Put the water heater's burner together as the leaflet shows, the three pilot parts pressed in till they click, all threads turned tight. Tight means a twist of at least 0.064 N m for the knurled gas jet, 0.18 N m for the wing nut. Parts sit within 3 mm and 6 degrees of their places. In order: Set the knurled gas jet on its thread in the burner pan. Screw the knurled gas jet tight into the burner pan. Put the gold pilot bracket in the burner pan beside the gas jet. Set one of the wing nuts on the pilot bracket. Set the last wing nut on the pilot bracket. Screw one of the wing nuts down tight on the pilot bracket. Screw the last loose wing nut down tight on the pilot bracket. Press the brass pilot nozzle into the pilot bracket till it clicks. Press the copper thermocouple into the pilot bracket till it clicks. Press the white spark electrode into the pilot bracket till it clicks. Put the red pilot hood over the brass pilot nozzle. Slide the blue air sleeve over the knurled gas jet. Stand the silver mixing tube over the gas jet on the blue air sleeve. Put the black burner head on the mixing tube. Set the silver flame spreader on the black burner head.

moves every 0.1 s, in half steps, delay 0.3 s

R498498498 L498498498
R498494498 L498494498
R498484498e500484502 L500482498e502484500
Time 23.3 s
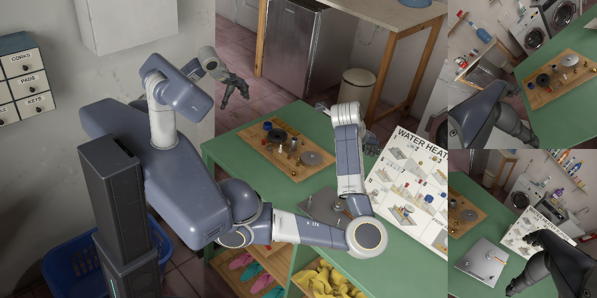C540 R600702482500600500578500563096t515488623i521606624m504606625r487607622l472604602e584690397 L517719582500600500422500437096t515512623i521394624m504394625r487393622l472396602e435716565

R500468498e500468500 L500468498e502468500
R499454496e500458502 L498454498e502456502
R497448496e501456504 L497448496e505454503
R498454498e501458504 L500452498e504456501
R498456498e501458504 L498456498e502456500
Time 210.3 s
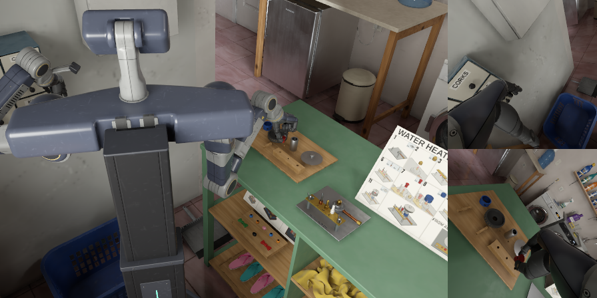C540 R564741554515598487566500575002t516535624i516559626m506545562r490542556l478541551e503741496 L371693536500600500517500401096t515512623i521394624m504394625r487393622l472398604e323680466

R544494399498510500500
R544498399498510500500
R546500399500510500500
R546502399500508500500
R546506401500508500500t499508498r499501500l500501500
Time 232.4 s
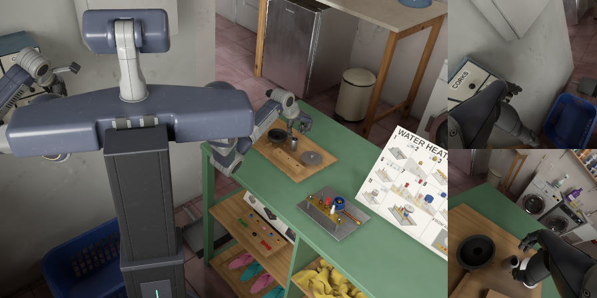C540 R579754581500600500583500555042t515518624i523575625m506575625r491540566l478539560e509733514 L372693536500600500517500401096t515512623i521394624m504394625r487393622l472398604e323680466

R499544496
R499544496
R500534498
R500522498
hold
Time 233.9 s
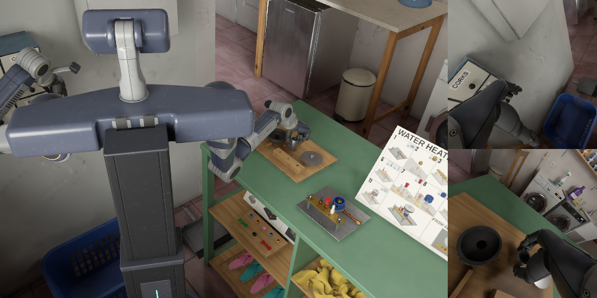C540 R579766580500600500583500555028t515525624i523568626m506568625r491540566l478539560e507736510 L371693536500600500517500401096t515512623i521394624m504394625r487393622l472398604e323680466

Rt500506499i500496499m500499500r499500499l501500499
Rt501513497i499494498m500499498r500500497l501500498
Rt500511498i500496499m500500498l501500497
Rt501510498i499495499m500497499r500500497
Rm500496499r500500497l500500497
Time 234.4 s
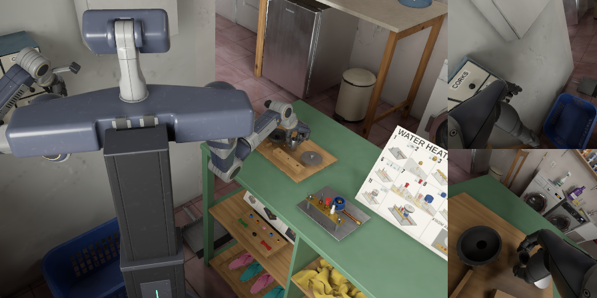C540 R579766580500600500583500555025t515525625i524565626m506566626r490540565l479539559e507736510 L371693536500600500517500401096t515512623i521394624m504394625r487393622l472398604e323680466

Rr500500497
Rt501509498i499494498r500500497l500500498
Rt501510498r500500497l501501498
R500498498m500496498l501501498
R500488498r500501497l500501498
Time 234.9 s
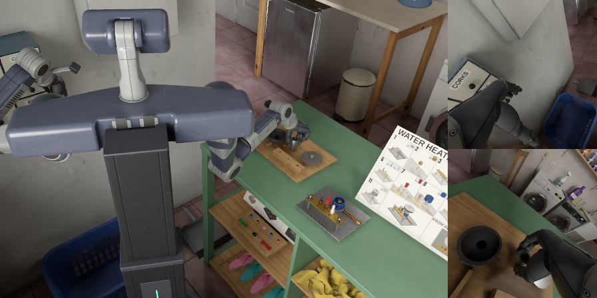C540 R579766580500600500583500555024t515526624i524566625m506566625r491540560l479540555e507736510 L371693536500600500517500401096t515512623i521394624m504394625r487393622l472398604e323680466

R501478496t501511497l500500498
R504464489i499494499m500496499l500500498
R510452476
R517450455500502502500r499501499l500501499
R523454433499504504500t502512497i499492498m500494498
R531462418495506507500r499501499
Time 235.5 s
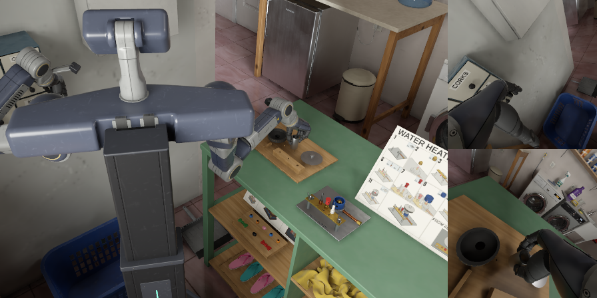C540 R579761580500600500583500555024t515527624i524566625m506566625r491541557l479541552e508735510 L372693536500600500517500401096t515512623i521394624m504394625r487393622l472398604e323680466

R535470409495508509500r500502499
R539478404495510509500
R538484402494512511500
R537488405492512512500
R538492402494512511500
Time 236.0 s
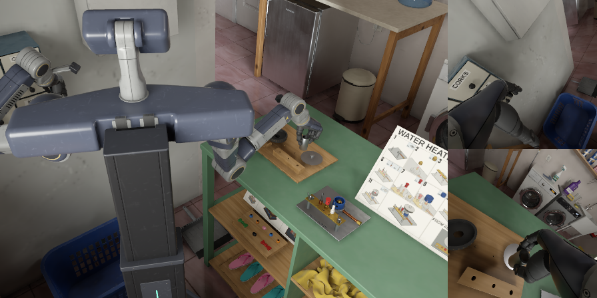C540 R587750559495600498586505551024t516527624i524566626m506566625r490542556l478541551e512735509 L372693536500600500517500401096t515512623i521394624m504394625r487393622l472398604e323680466

R538494402494512511500
R538496402494512513500
R536502403494510513500
R536504403496510511500
R535506407497510507500
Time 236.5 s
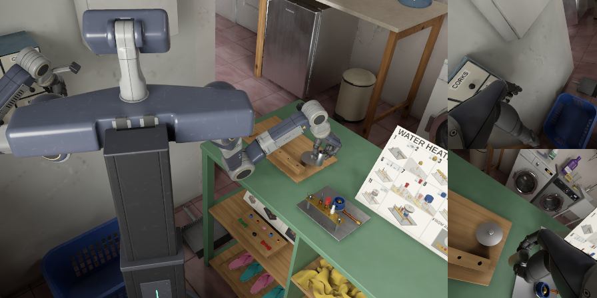C540 R597747532484598493590518540024t516527624i524566626m506566625r490543556l478542551e521733510 L372693536500600500517500401096t515512623i521394624m504394625r487393622l472398604e323680466

R534506413497508507500
R528508424497504505500
R522510439498502502500
R515512457
R509510472
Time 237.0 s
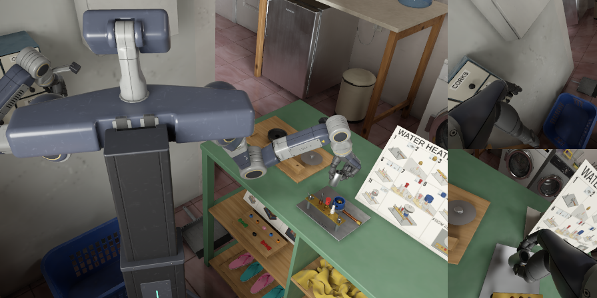C540 R606749508474596492591527532024t516527624i524566626m506566625r490543556l478542551e532730507 L372693536500600500517500401096t515512623i521394624m504394625r487393622l472398604e323680466

R504506485
hold
hold
hold
hold
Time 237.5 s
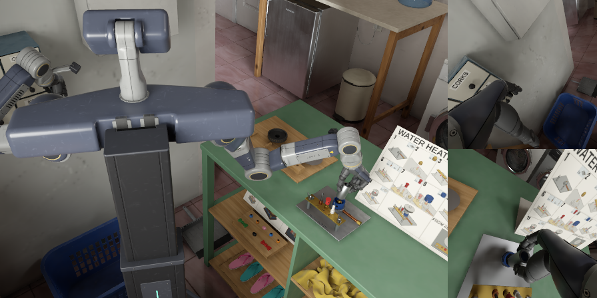C540 R610752499474596491591528531024t516527624i524566626m506566625r490543556l478542551e534730505 L372693536500600500517500401096t515512623i521394624m504394625r487393622l472398604e323680466

R498508498504502499500
R498516498508504499500
R498516498
R500512500
R502510500
R504504499
